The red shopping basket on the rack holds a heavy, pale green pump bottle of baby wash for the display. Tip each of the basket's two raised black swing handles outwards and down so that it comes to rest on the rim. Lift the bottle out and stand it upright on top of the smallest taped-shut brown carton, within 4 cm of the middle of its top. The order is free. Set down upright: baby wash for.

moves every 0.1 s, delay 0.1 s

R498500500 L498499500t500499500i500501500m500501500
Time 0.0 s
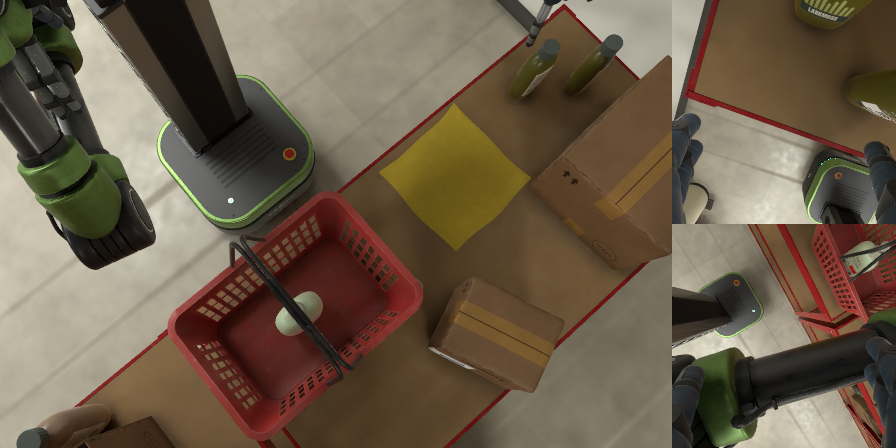C578 R408689346516598491526487404126t500425646i512574647m488574647e422704292 L628812435510599491442498418126t500575645i512426647m488426647e546758451

R495500499500502500500 L498500501500501498500t500491500i500509500m500509500
R492500496500506500500 L497502502500502495500t500488500i500512500m500512500
R485500492500511500500 L494505504500504489500t500489500i500511500m500511500
R478500488500516500500 L490507506500506484500t500489500i500511500m500511500
R472500485500520500500 L483509506501509478500t500489500i500511500m500511500
R469500485500522499500 L474510504503514473500t500489500i500511500m500511500
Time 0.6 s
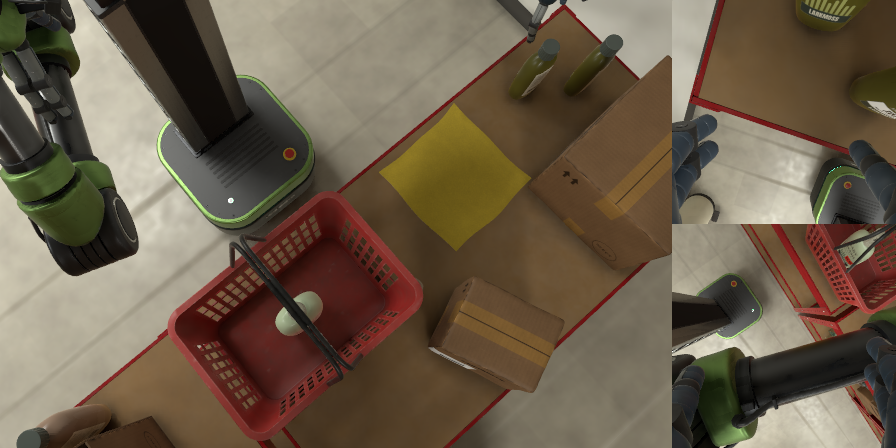C578 R406689344515598490516487402126t500425646i512574647m488574647e414704289 L628814436519598490440503420104t500561646i512440647m488440647e541764452

R468500486500523499500 L462511500507520469500t500489500i500511500m500511500
R468500489500523500500 L451510494512526467500t500498500i500499500m500499500
R472500492500520500500 L443508487516531468500t500491500i500507500m500507500
R477500495500516500500 L440506481520535470500t500497500i500504500m500504500
R485500497500511500500 L440504476523538474500t500496500i500504500m500504500
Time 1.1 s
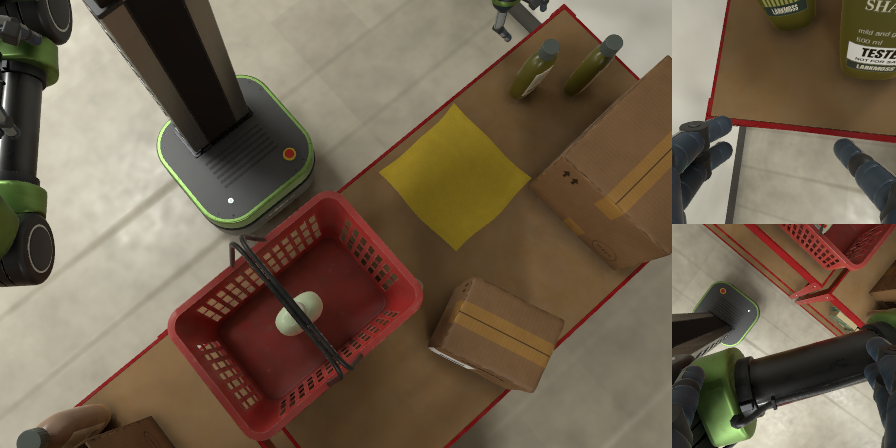C578 R392690338511598486483488402126t500425646i512574647m488574647e380705283 L611818435557581487427543446077t500547646i512452647m488452647e506791449

L441504472525541478500t500497500i500502500m500502500
R497499500 L444504469526543483500t500485498i500511499m500511499
L447505467527544486500t500499500i500502500m500502500
L450504465527544489500t500503500
L452504465527545490500
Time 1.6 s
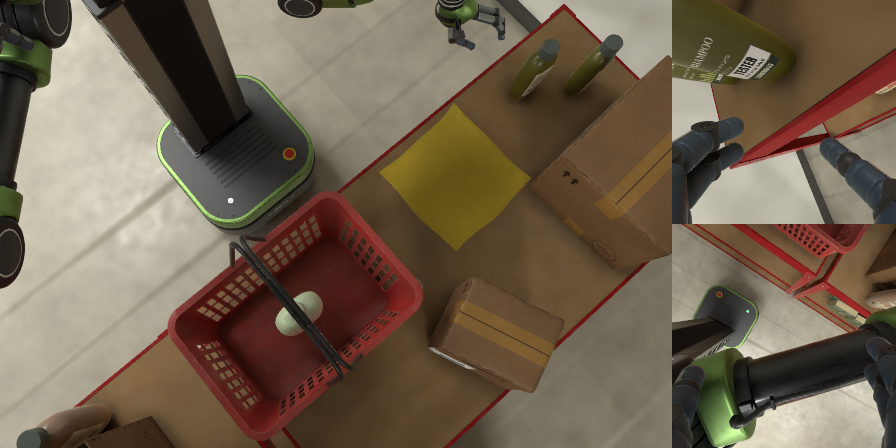C578 R390689337510598485476488404126t500425646i512574647m488574647e376705284 L589820423568569475431572510062t500539645i512460647m488460647e480798446

L454502464527546492500
L455501464527546493500
L456498463527546494500
L457496462526546495500
L458492461525547495500
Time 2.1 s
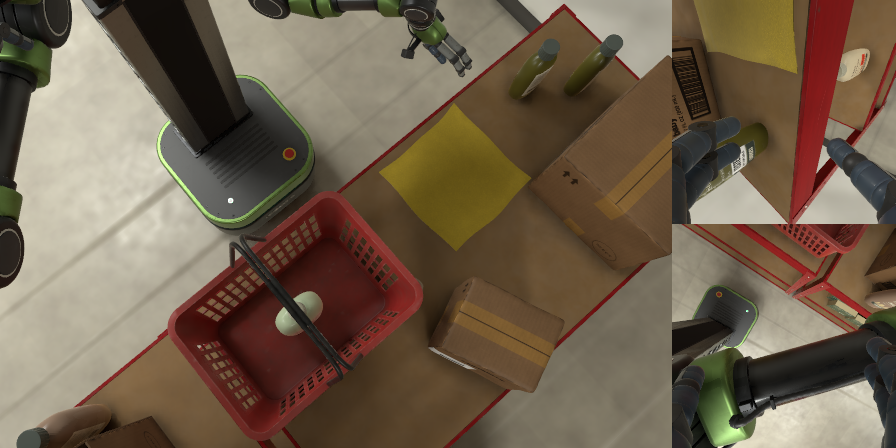C578 R389689337510598485476488404126t500425646i512574647m488574647e376705284 L570820408556573461467562571070t500544646i512457647m488457647e469798448

L457489460525547495500
L456485458524547494500
L455480456523547494500
L453476454522548493500
L450471452521548492500
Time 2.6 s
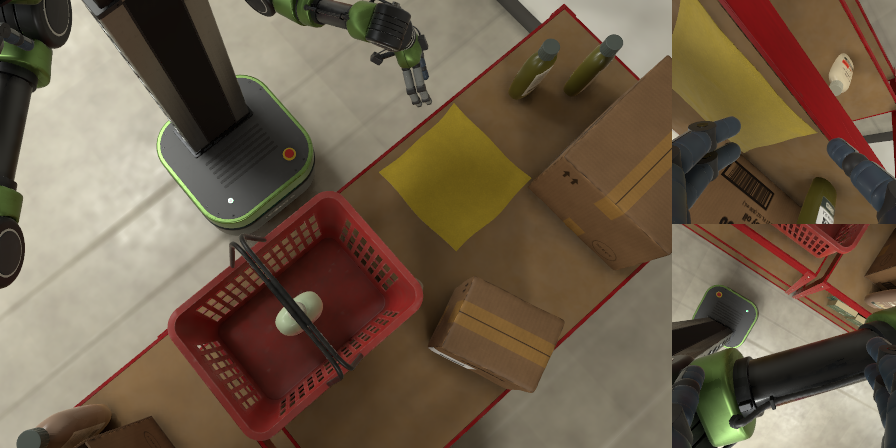C578 R390689337510598485476488404126t500425646i512574647m488574647e376705284 L551815390536584459528533590070t500544646i512457647m488457647e467798449

L447466451519548491500
L444463451517548491500
L442460451514546491500
L440460452512545491500
L438459454509543491500
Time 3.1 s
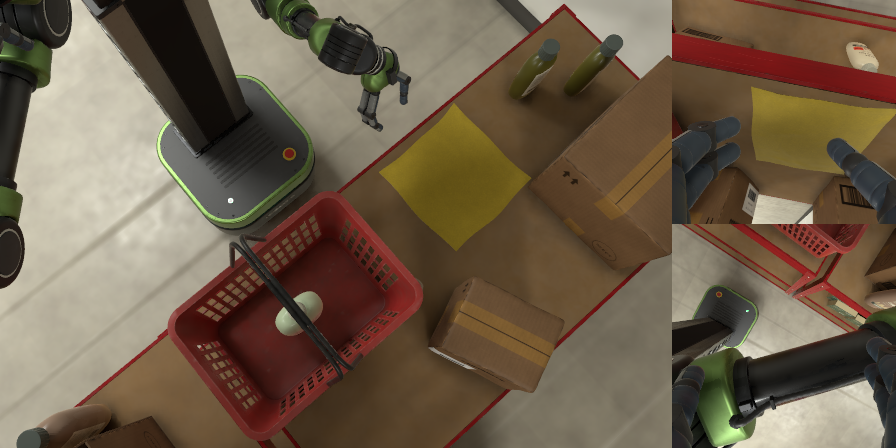C578 R390689337510598485476488404126t500425646i512574647m488574647e376705284 L531803373522590463578507563070t500544646i512457647m488457647e470798446

L436459456508542491500
L435459459507541491500
L433459460506540491500
L432460462506540492500
L431461462505540492500
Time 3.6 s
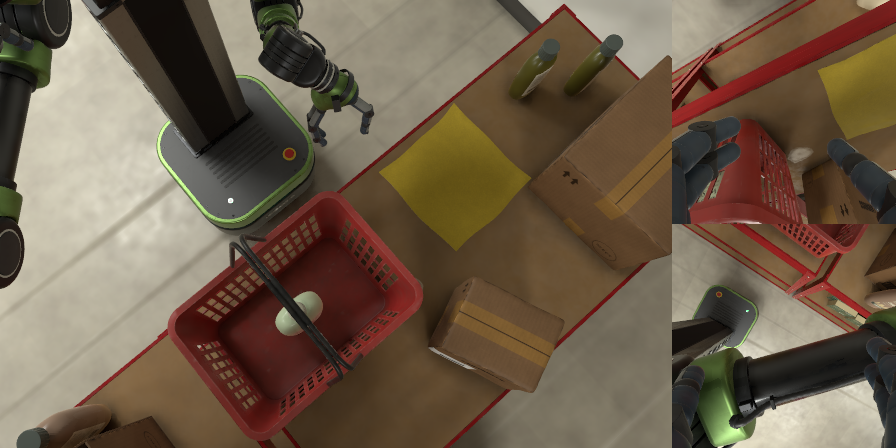C578 R389689337510598485476488404126t500425646i512574647m488574647e376705284 L505786355513592464599489509070t500544646i512457647m488457647e471797434

L431461463505540491500
L430462462505540490500
L431462460505541489500
L432462457505541488500
L437462455504540488500
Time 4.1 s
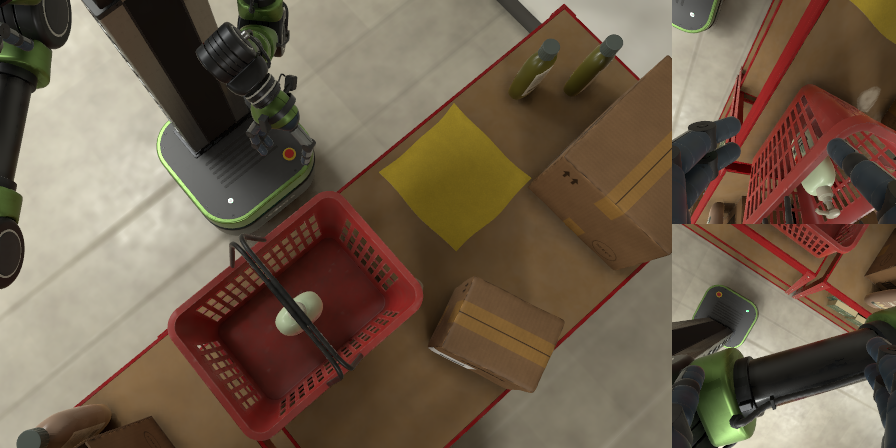C578 R389689337510598485476488404126t500425646i512574647m488574647e376705284 L476771339507594467586477454070t500544646i512457647m488457647e464793416

L442463454503538487500
L452467456502534488500
L461471460501529490500
L472477467500522493500
L481483475500516495500
